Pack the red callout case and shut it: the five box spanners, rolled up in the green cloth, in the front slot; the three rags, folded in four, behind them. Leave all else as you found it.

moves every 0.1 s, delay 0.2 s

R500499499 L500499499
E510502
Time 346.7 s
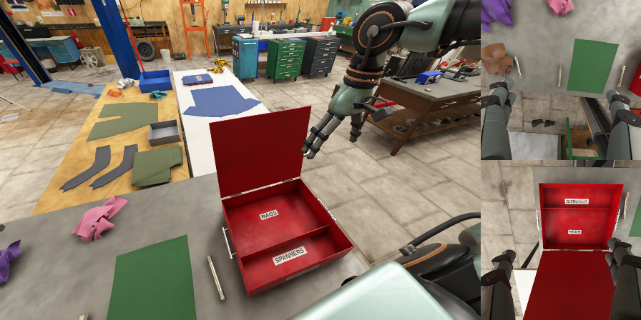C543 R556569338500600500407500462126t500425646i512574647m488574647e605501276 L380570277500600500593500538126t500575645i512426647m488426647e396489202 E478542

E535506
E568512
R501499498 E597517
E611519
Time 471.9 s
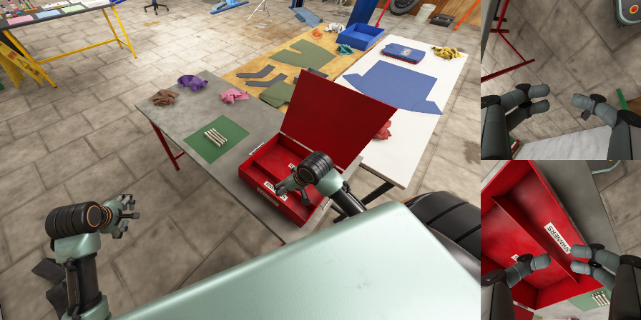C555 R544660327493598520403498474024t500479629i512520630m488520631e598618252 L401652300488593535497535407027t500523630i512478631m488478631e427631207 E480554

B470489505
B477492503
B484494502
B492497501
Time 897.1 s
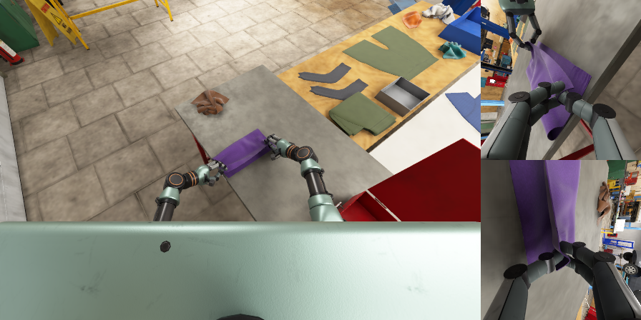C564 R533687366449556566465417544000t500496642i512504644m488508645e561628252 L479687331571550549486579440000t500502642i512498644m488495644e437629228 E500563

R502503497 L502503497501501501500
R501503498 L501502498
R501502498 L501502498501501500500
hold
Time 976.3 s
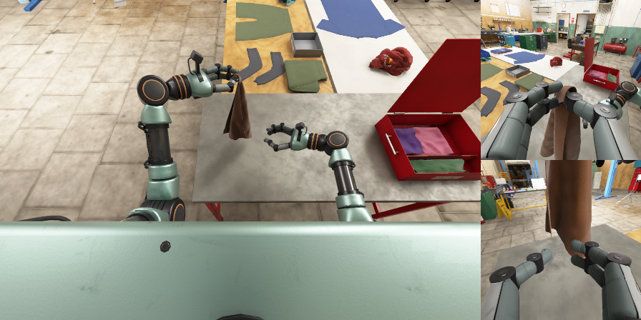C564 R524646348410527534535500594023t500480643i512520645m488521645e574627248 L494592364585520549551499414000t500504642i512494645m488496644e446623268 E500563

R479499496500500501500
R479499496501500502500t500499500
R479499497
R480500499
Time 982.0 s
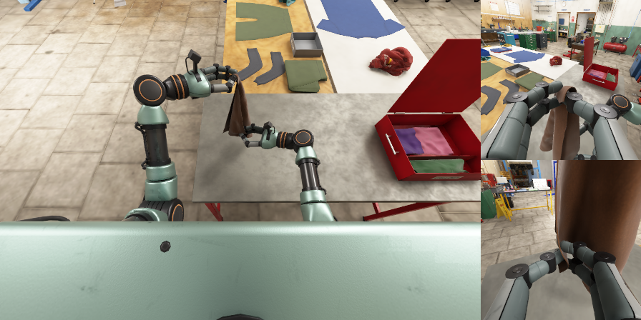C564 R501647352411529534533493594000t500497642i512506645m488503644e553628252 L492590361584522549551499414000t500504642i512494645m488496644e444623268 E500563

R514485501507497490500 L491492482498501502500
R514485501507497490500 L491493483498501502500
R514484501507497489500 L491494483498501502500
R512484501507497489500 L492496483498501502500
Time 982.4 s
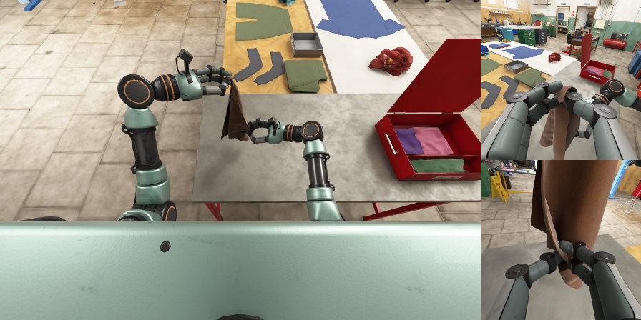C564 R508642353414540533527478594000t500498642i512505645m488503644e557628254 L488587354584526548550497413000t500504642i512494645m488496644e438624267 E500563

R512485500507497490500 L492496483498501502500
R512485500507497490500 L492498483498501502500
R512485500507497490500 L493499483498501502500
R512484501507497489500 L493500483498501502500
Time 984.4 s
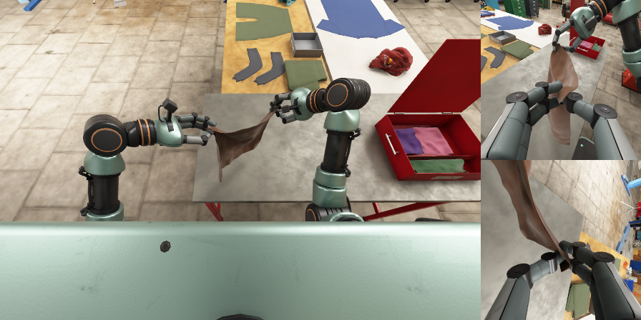C564 R528614353454574550469434569000t500499642i512505645m488504644e554624265 L477603322580546538547493412000t500503642i512494645m488496644e412625240 E500563

R502491497506498492500 L501513490498500502500
R501493497504498494500 L502510492
R501495497503499496500 L502507494
L501503497
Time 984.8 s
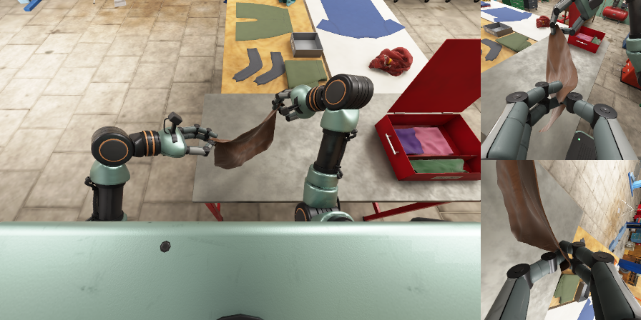C564 R529611352461575554459433562000t500499642i512505646m488504644e547624265 L478609319579549537546492412000t500503642i512494645m488496644e416626234 E500563

hold
hold
hold
B500499500
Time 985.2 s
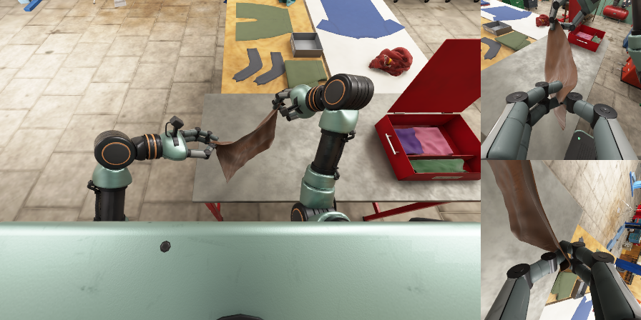C564 R530610352462574555458433561000t500499642i512505646m488504644e546624265 L478610318579549537546492412000t500503642i512494645m488496644e416626233 E500563

B499494503
B498485509
B497474515
B496463521
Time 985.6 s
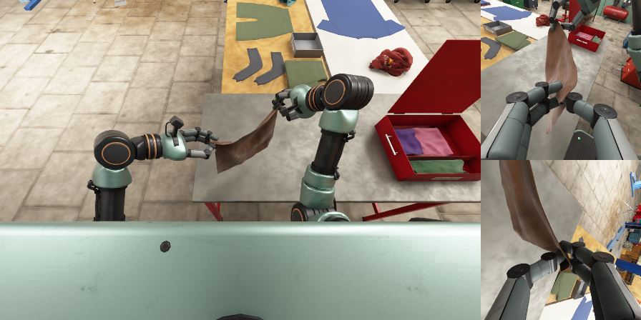C564 R530610352462575555458433561000t500499642i512505646m488504644e548624265 L479611318579549537546492412000t500503642i512494645m488496644e418626232 E500563

R507499498 B495455526
L506499499500500501500 B495448530
B494442533
B494437536
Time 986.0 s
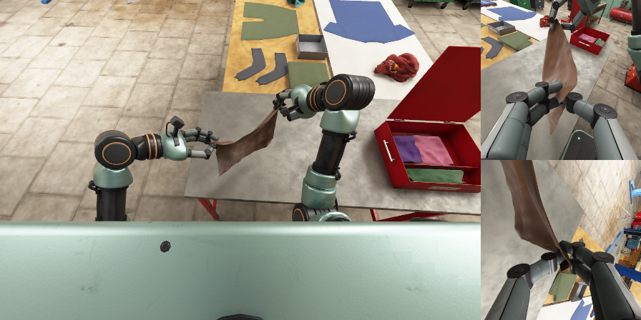C563 R530610352462574555458433561000t500499642i512505645m488504645e547624265 L479610318579549537546492412000t500504642i512494645m488496644e417627233 E500563

B494433538
B494434538
B494432539
L501499499 B494434539
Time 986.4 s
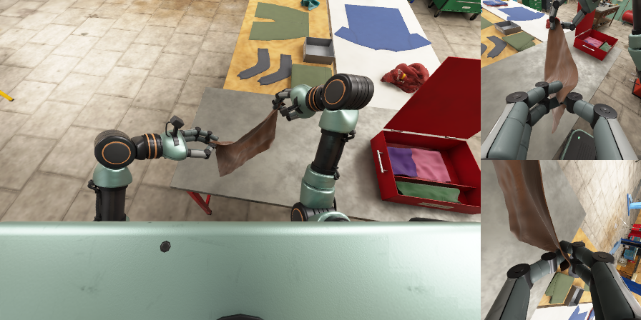C563 R530610352462574555458433561000t500499642i512505645m488504645e546624265 L478611318579549537546492412000t500504642i512494645m488496644e417626233 E500563

B494438536
B494442533
B495451529
B496458525
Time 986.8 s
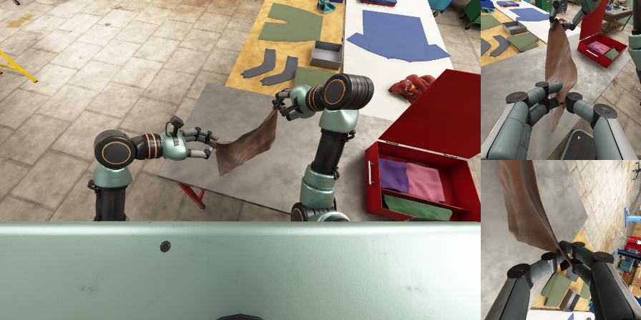C563 R529610352462574555458433561000t500499642i512504645m488504645e545624266 L478610318579550537546492412000t500504642i512494645m488496644e415626233 E500563

B497466520
B497476514
B498486508
B499494504
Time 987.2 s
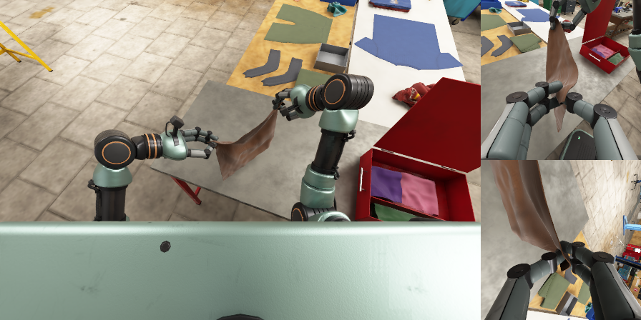C564 R529610352462574555458433561000t500499642i512504645m488504645e544624265 L478610318579550537546492412000t500504642i512494645m488496644e415626233 E500563

B498493507
B494485516
Ri500484492 B490474526
Rm500485492 B487464535
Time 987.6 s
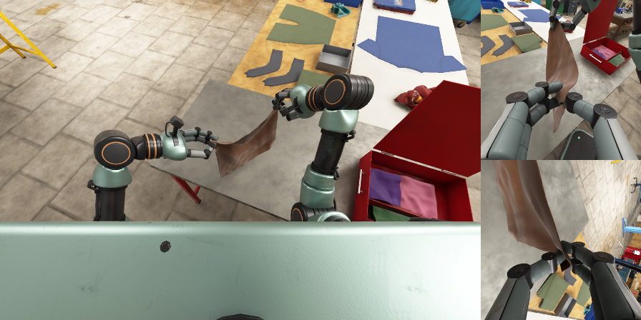C564 R530610352462575555458433562000t500499641i512504645m488504645e548624264 L479611318579549537546491412000t500504642i512494645m488496644e418626232 E500563

B484455543
B482447551
B481442556
B480439560
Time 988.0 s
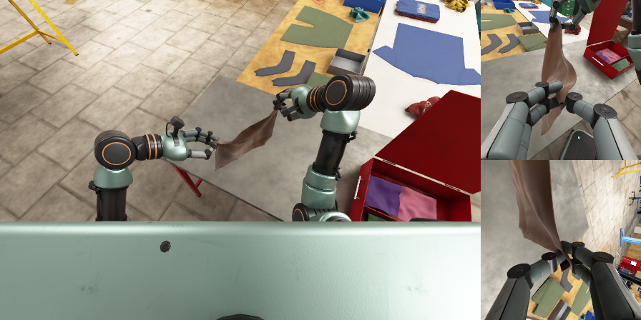C563 R530610352462574555458433561000t500499641i512504645m488504645e547624265 L479610318579549537546492412000t500504642i512494645m488496644e418627233 E500563

B479437563
B480438562
B480439560
B480441558
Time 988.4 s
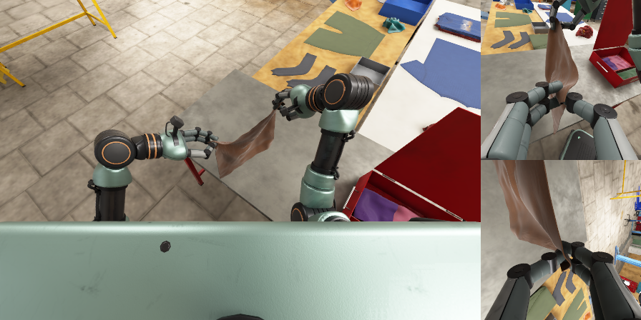C563 R530610352462574555458433561000t500499641i512504645m488504645e546624266 L478610318579549537546492412000t500504642i512494645m488496644e416626234 E500563

B481444555
B484450549
B486458541
B488467533
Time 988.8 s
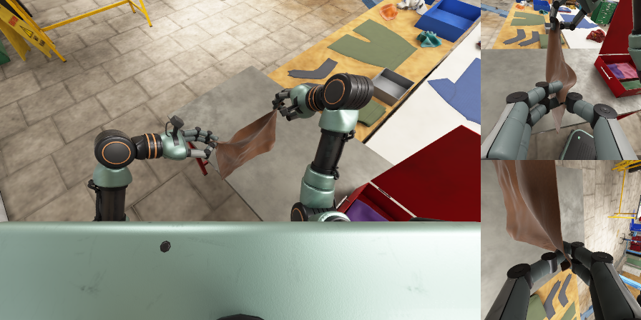C563 R529610352462574555458433561000t500499642i512503645m488504645e545624266 L478610319579550537546492412000t500504642i512495645m488496644e416626234 E500563

B492478523
B496488513
hold
hold
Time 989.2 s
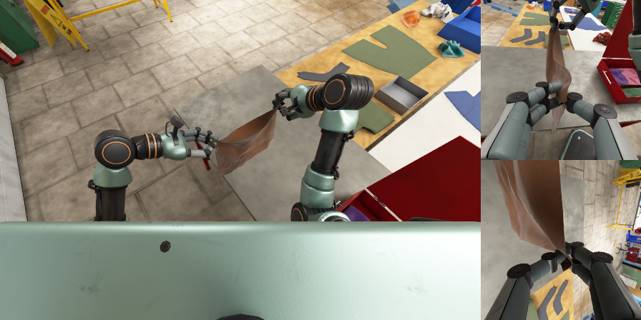C563 R529610352462574555458433561000t500499642i512503645m488503644e544624266 L477610319579550537546492412000t500504642i512495645m488496644e414626234 E500563

hold
hold
hold
hold
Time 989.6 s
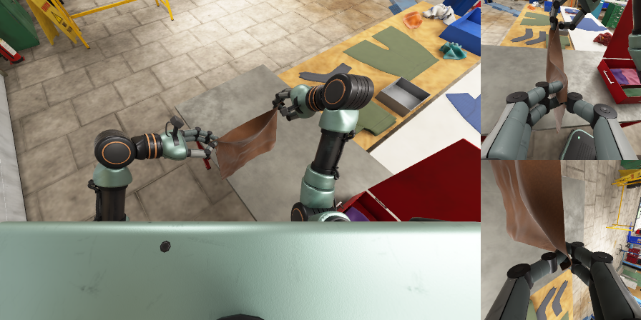C564 R530610352462574555458433561000t500499642i512503645m488502644e547624265 L478611318579549537546492412000t500504642i512495645m488496644e417626233 E500563

hold
Rt500516490
hold
hold
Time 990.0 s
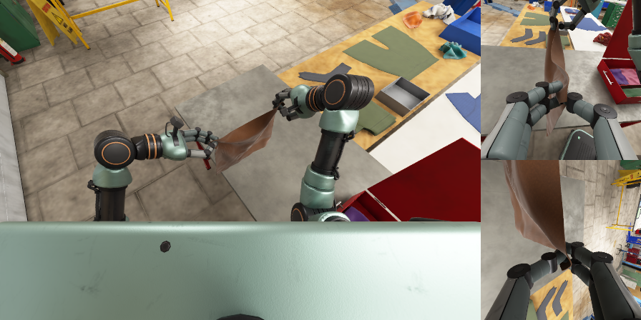C563 R530610352462574555458433561000t500499642i512503645m488502644e546624265 L478610318579550537546492412000t500504642i512495645m488496644e416626233 E500563

hold
hold
hold
hold
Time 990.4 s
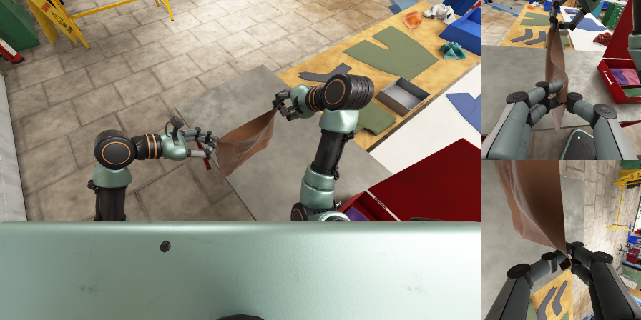C564 R530610352462574555458433561000t500499642i512503645m488503644e546624265 L478610318579549537546492412000t500504642i512495645m488496644e416626233 E500563

hold
hold
hold
hold
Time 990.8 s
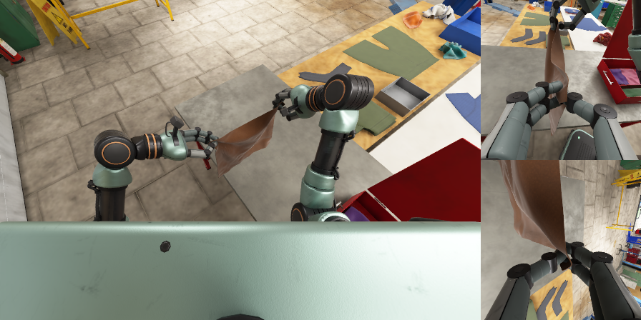C564 R530610352462574555458433561000t500499642i512503645m488503644e546624265 L478610318579549537546492412000t500504642i512495645m488496644e416626233 E500563

hold
hold
hold
hold
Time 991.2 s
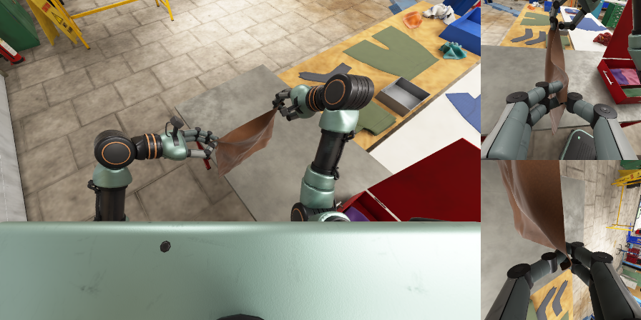C564 R530610352462574555458433561000t500499642i512503645m488503644e546624265 L478610318579550537546492412000t500504642i512495645m488496644e416626233 E500563

hold
hold
hold
hold
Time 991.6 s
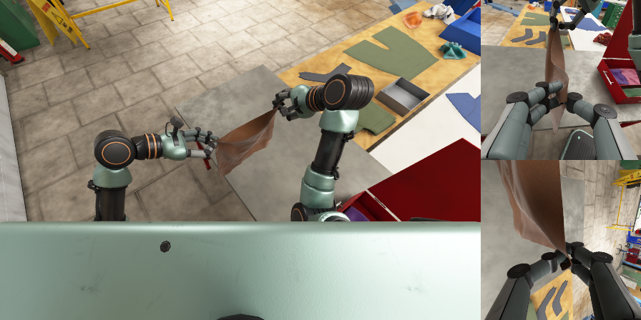C564 R530610352462574555458433561000t500499642i512503645m488503644e546624265 L478610318579550537546492412000t500504642i512495645m488496644e416626233 E500563

hold
hold
hold
R501501499 L500501499
R501504499 L500504499501500501500
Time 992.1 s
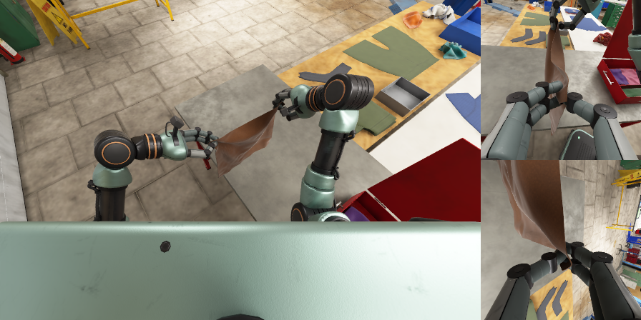C564 R530610352462574555458433561000t500499642i512503645m488503644e546624265 L478610318579550537546492412000t500504642i512495645m488496644e416626233 E500563

R501507500 L501507499502500502500
R500509500 L501509499502499503500
R500510501 L500510500
R500510501 L500510501501499502500
